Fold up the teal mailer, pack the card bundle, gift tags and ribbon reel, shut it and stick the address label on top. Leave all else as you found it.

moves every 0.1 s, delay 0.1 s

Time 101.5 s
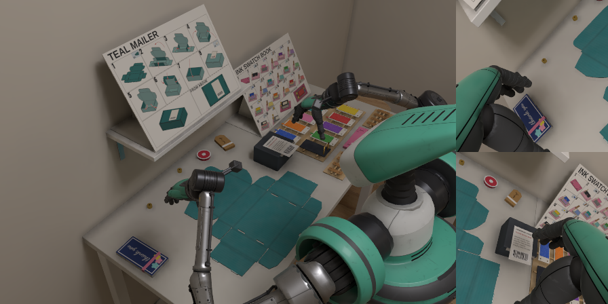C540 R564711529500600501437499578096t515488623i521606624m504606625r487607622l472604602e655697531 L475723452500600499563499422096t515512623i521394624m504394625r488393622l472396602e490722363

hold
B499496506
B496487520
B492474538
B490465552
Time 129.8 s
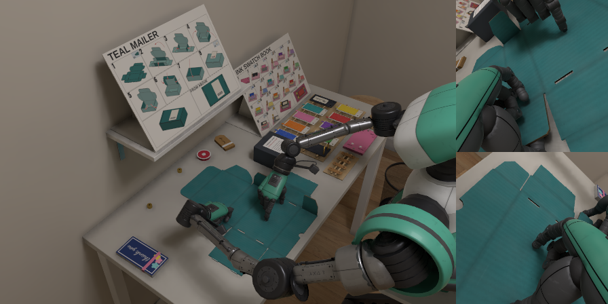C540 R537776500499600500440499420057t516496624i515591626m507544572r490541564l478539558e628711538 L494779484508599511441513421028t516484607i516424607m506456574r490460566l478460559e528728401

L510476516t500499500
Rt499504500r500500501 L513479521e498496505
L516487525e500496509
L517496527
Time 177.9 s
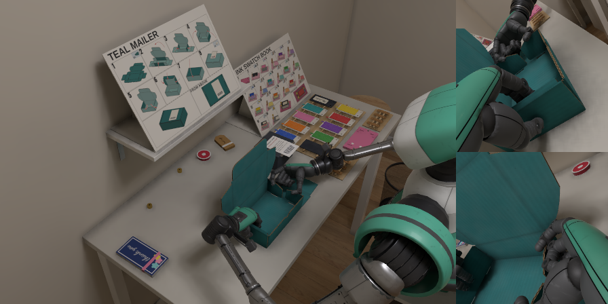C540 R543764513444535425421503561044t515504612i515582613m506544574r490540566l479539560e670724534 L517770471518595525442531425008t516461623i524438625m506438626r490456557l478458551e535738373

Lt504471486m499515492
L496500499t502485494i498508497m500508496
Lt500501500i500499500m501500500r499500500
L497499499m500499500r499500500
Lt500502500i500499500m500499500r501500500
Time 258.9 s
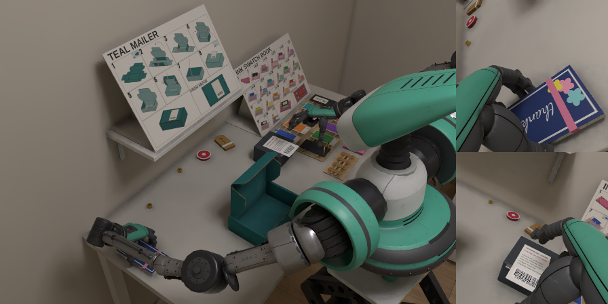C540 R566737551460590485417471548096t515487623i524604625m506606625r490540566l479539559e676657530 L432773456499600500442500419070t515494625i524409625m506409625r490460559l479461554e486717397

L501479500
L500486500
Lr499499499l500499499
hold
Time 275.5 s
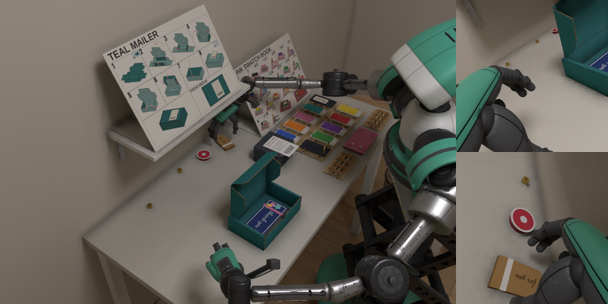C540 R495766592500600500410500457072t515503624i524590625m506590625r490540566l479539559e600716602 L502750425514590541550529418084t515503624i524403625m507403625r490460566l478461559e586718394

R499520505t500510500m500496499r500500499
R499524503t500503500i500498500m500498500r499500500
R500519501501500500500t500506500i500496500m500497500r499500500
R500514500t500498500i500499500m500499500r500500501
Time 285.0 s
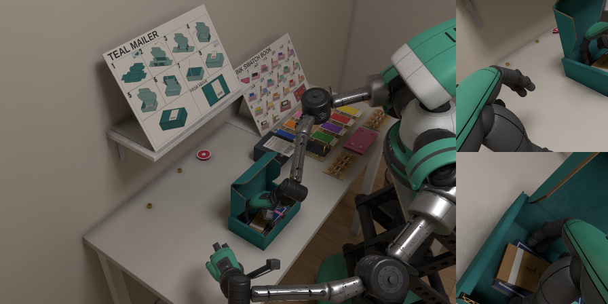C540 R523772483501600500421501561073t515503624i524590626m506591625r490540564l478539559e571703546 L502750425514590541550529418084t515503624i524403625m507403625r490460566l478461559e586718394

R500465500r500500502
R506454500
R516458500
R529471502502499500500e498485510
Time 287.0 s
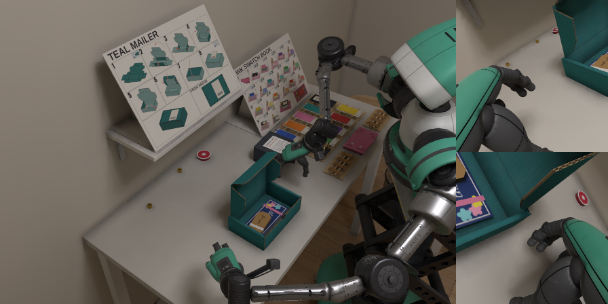C540 R550762532506600503401506511073t515503624i524590625m506591625r490540566l478539559e598686608 L502750425514590541550529418084t515503624i524403625m507403625r490460566l478461559e586718394

R455506529498495503500e512500509
R452504526e502498502
R451503525499500501500e496499497
R451502524e492499494
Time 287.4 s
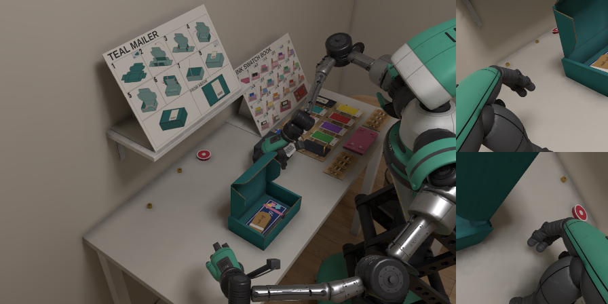C540 R532765544504600501400504504073t515503624i524590625m506591625r490540566l478539559e600685609 L502750425514590541550529418084t515503624i524403625m507403625r490460566l478461559e586717394

R452502524e489500492
R452502524500500502500e486501489
R452502524
R452502524
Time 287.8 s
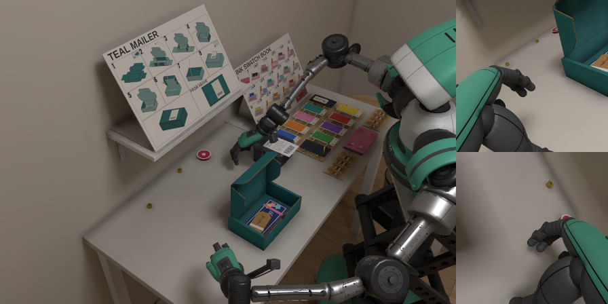C540 R512766555503600500400503503073t515503624i524590625m506591625r490540566l478539559e595685605 L502750425514590540550529418084t515503624i524403625m507403625r490460566l478461559e586718394

R452503523499500502500
R451503523
R451503524e478509475
R452502523e477511470
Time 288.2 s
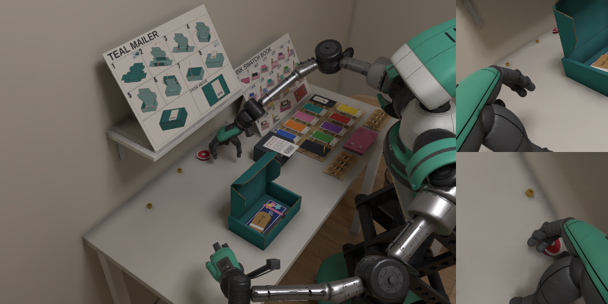C540 R492767565502600500400502503073t515503624i524590625m506591625r490540566l478539559e586689597 L502750425514590540550529418084t515503624i524403625m507403625r490460566l478461559e586718394

R453502522500500502500
R464502517
R482502508
R495500501
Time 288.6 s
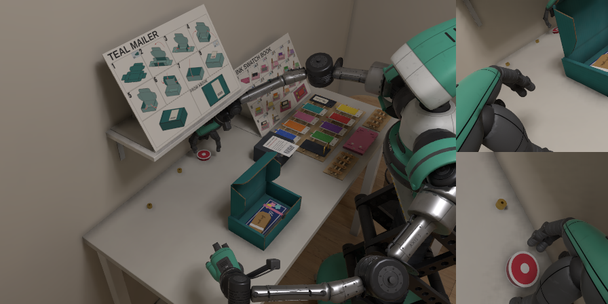C540 R475768574501600499400501503073t515503624i524590625m506591625r490540566l478539559e579695586 L502750425514590540550529418084t515503624i524403625m507403625r490460566l478461559e586718394

hold
hold
hold
hold
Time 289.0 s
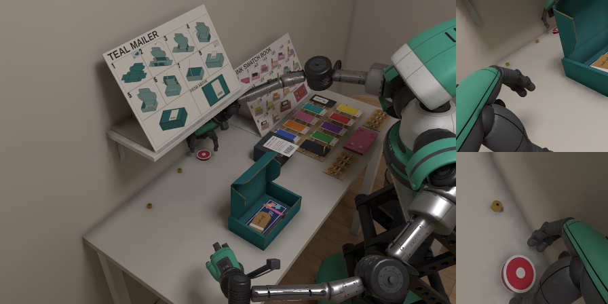C540 R475768573500600500400500503073t515503624i524590625m506591625r490540566l478539559e579695586 L502750425514590541550529418084t515503624i524403625m507403625r490460566l478461559e586718394

R498508501
R498516502500501500500
R499519501
R499515500
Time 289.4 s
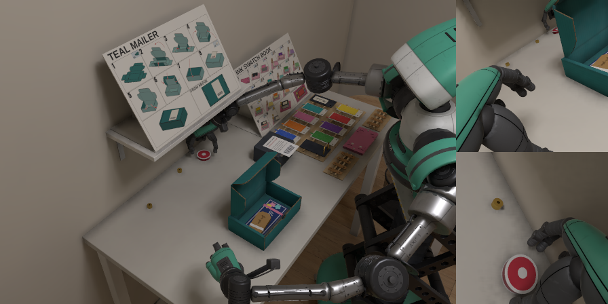C540 R475773574501600500400501504073t515503624i524590625m506591625r490540566l478539559e578699583 L502750425514590541550529418084t515503624i524403625m507403625r490460566l478461559e586718394

R500511500
R500507500
R500504500
hold
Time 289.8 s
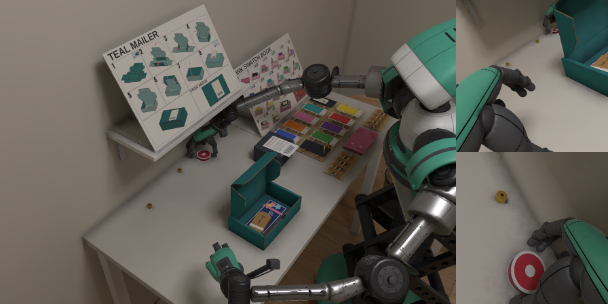C540 R474776574500600500400500504072t515503624i524590625m506590625r490540566l478539559e578701581 L502750425514590541550529418084t515503624i524403625m507403625r490460566l478461559e586718394

hold
hold
R501500500t500505500i500495500m500495501
R502498500
R501498500
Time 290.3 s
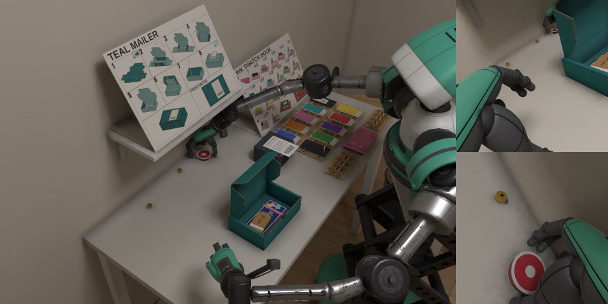C540 R474776574500600500400500504068t515505625i524588626m506588625r490540566l478539559e578701582 L502750425514590541550529418084t515503624i524403625m507403625r490460566l478461559e586718394

Rt500504500i500495500m500495500
R501499500500500500500t500504500i500495500m500495500
Rt500504500i500495500m500495500
R500499500t500504500i500495500m500495500
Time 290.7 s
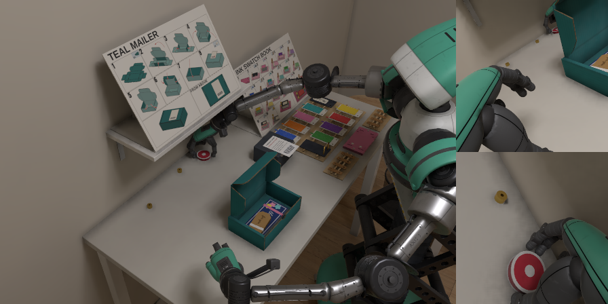C540 R474776574500600500400500504057t515510624i524582625m506582626r490540566l478539559e578700582 L502750425514590541550529418084t515503624i524403625m507403625r490460566l478461559e586718394

Rt500504500i500495500m500495500
Rt500504500i500495500m500495500
Rt500499500i500498500m500500499
Rt500511499i499496499m500495498r500500499l501500499
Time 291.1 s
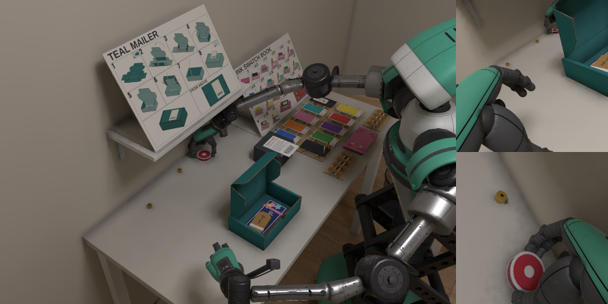C540 R474776574500600500400500504052t515511625i524577626m506578626r490540566l478539559e578700582 L502750425514590541550529418084t515503624i524403625m507403625r490460566l478461559e586718394

Rt501522496i499491498m500490497r500500497l501500497
Rt502531494i498487498m500486497
R500498500i499486498r500500497
R500488500t502530494i498484497m500484496r500500497l500500498
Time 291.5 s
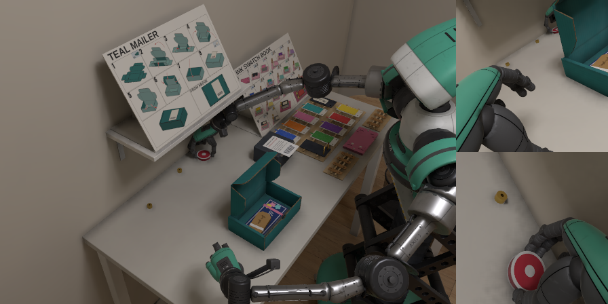C540 R474776574500600500400500504049t515514624i524577625m506578625r490540563l479539557e578700582 L502750425514590541550529418084t515503624i524403625m507403625r490460566l478461559e586718394

R500479500l501500498
R501483501i498485497r500500497l501501498
R501493500r500501497l500501498
hold
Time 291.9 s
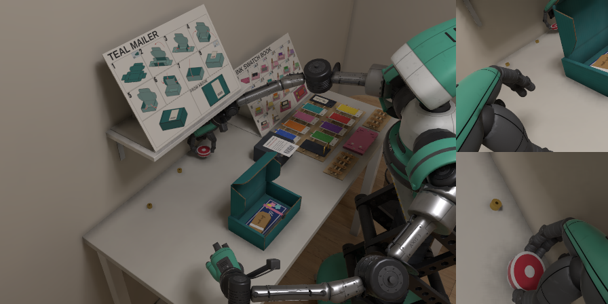C540 R474770574500600500400500504048t515513624i524576625m506577625r490541559l479540554e579697584 L502750425514590541550529418084t515503624i524403625m507403625r490460566l478461559e586718394

Rr500501497l500500498
R503500499500501500500
R517499492500505500500r500501498l500501498e507483516
R533498485500509500500
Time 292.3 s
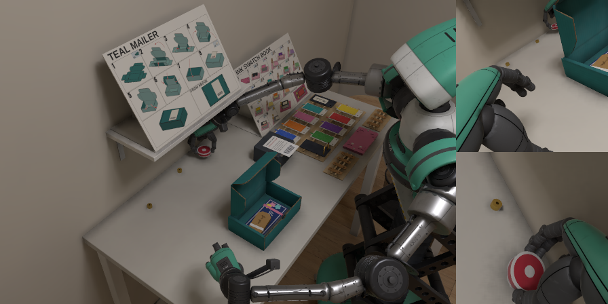C540 R477770573500600500400500507048t515513624i524576625m506577625r490541557l479540552e580694587 L502750425514590541550529418084t515503624i524403625m507403625r490460566l478461559e586718394

R544497481500511500500
R548496479500511501500r499501499
R548493480499510502500
R548490481498508503500
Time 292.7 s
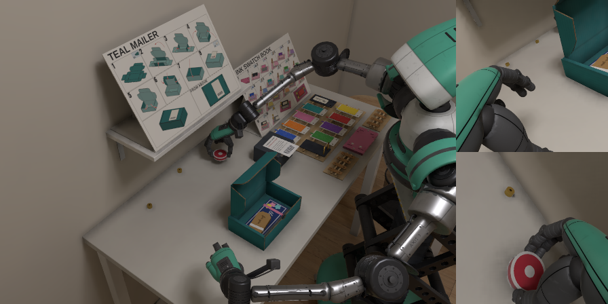C540 R498767563496600499403497523048t515513624i524576625m506577625r490542556l478541551e588686599 L502750425514590541550529418084t515503624i524403625m507403625r490460566l478461559e586718394

R548487482497506503500e523492523
R548487482497505503500e522493520
R547487482498505503500e520496517
R547487481498505503500e519499515
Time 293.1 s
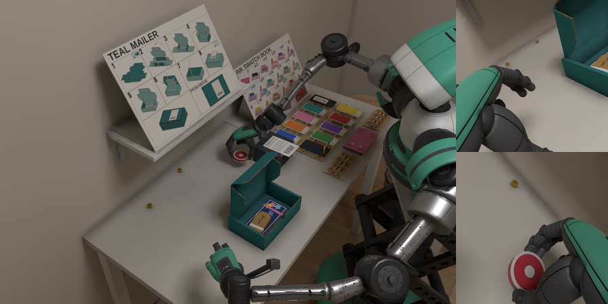C540 R515763556491600496405493530048t515513624i524576625m506577625r490542556l478541551e598684608 L502750425514590541550529418084t515503624i524403625m507403625r490460566l478461559e586718394

R546487479499505501500e512498508
R544487477500506498500
R543488474501507495500
R541489471501508492500
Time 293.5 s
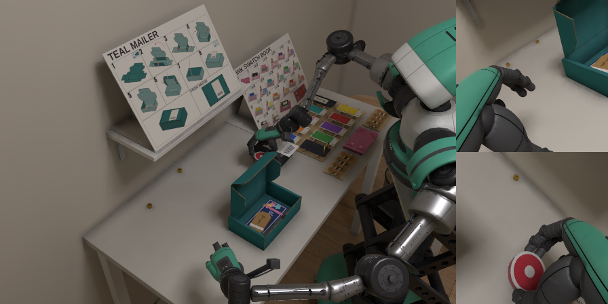C540 R533757547491600496408493538048t515513624i524576625m506577625r490542556l478541551e601683610 L502750425514590541550529418084t515503624i524403625m507403625r490460566l478461559e586717394

R539488470502508491500e480492484
R539488469502508492500e476491478
R536490466504507495500e470492471
R531493461505506498500
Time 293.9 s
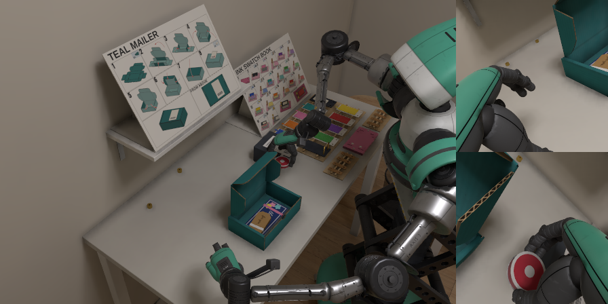C540 R549753534500600499413500549048t515513624i524576625m506577625r490542556l478541551e591680602 L502750425514590541550529418084t515503624i524403625m507403625r490460566l478461559e586717394

R527496456506506501500
R524498452507506503500e459500437
R523499450507505504500e464488425
R521499451507505505500e473484421
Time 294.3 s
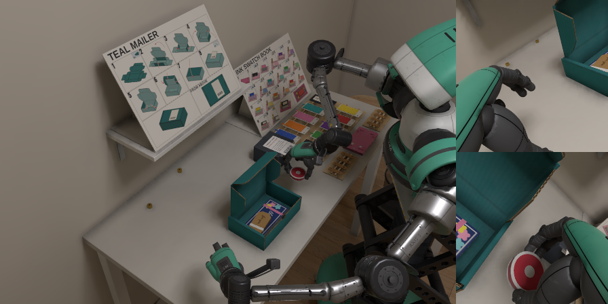C540 R559752515496600508417492555048t515513624i524576625m506577625r490542556l478541551e575678577 L502750425514590540550529418084t515503624i524403625m507403625r490460566l478461559e586718394

R512499459504505503500e484493440
R499501470500504500500e493503465
R478504484495503497500e498505497
R460505496490502495500e503503517
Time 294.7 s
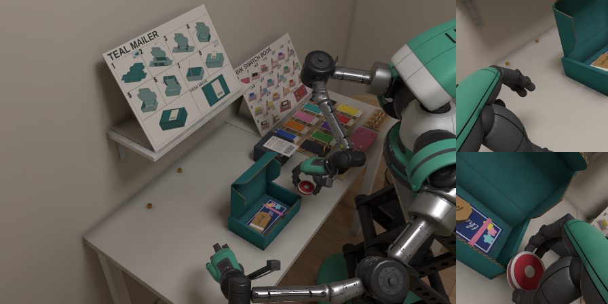C540 R559752502495599509421490560048t515513624i524576625m506577625r490542556l478541551e571677560 L502750425514590541550529418084t515503624i524403625m507403625r490460566l478461559e586718394

R452509499491501495500e502507519
R452510496494500497500e501507507
R463523494e498519497
R475532495
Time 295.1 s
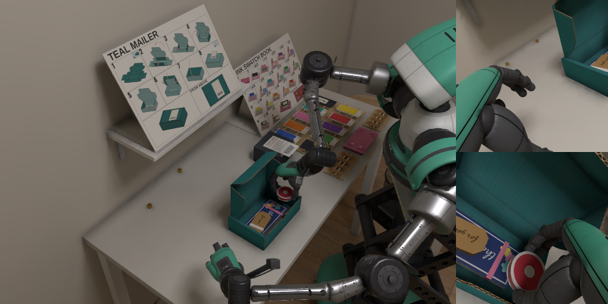C540 R540758500500600501422500562048t515513624i524576625m506577625r490542556l478541551e571681563 L502749425514590541550529418084t515503624i524403625m507403625r490460566l478461559e586717394

R489535498
R495524500
R500517501
R500513501
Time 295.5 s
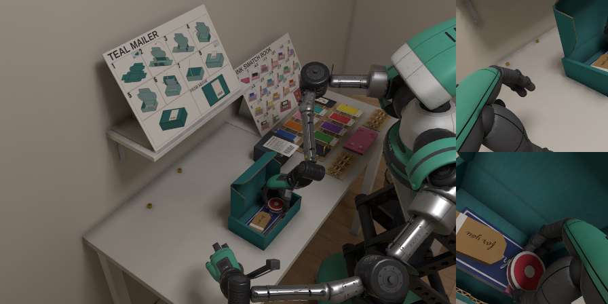C540 R537769499500600501421500562048t515513624i524576625m506577625r490542556l478541551e570689561 L502750425514590541550529418084t515503624i524403625m507403625r490460566l478461559e586717394

R501510501
R500507500
hold
hold
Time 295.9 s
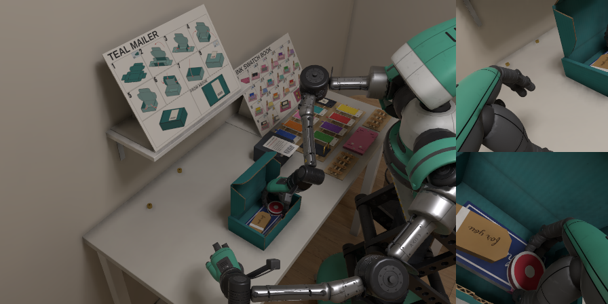C540 R537772499500600501421500562048t515513624i524576625m506577625r490542556l478541551e570690561 L502750425514590541550529418084t515503624i524403625m507403625r490460566l478461559e586717394

Rt502526495i499488498m499487497
Rt501511499i500495499m500495499
Rt500499500i500501500m500501500
Rt500499500
Rt500498500i499502500m500502500
Rt500498500i500502500m500502500
Rt500496500i500505500m500505500r500500501
Rt500495500i500510500m500509500r500498503l500499504
R500501501t500497500i500511500m500509500r500498506l500499503
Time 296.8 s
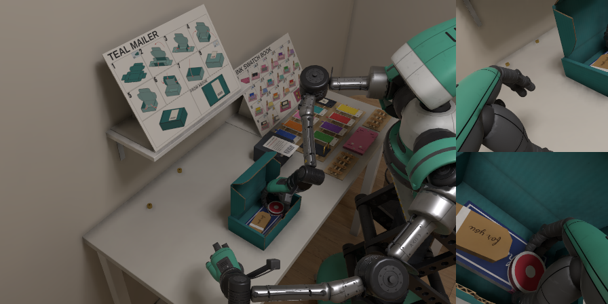C540 R537772499500600501421500562057t515508624i524580625m506581625r490542556l478541551e570690561 L502750425514590541550529418084t515503624i524403625m507403625r490460566l478461559e586717394

Rt500499500i499509500m500508500r500499504l501498506
Rr500500503l501499504
Rt500501500i499500500r500500502l500500503
R500499500i500497500r500500502l500500502
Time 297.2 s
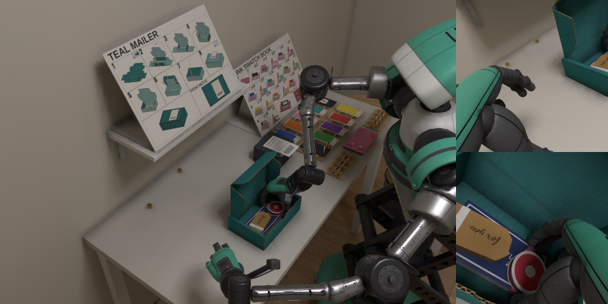C540 R538772500500600501421499562068t515506624i523591625m506588625r490541562l479539557e570691561 L502750425514590541550529418084t515503624i524403625m507403625r490460566l478461559e586717394

R501483499i501496500m501502501r500500502
R503463498m501500500r500500502e500479505
R509455499m500497500r500500502l501500501e501474508
R518459499i500499500m500496500r500500502e502478508
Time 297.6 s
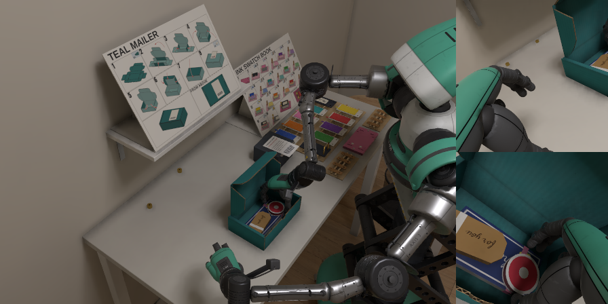C540 R538763499500600500421500562066t515507624i524587625m507590625r490541564l478539559e571684563 L502750425514590541550529418084t515503624i524403625m507403625r490460566l478461559e586718394

R529472495500501501500e501487501
R538485491500503502500e499495492
R543494495500501501500e499500493
R541496503501498500500e500499500
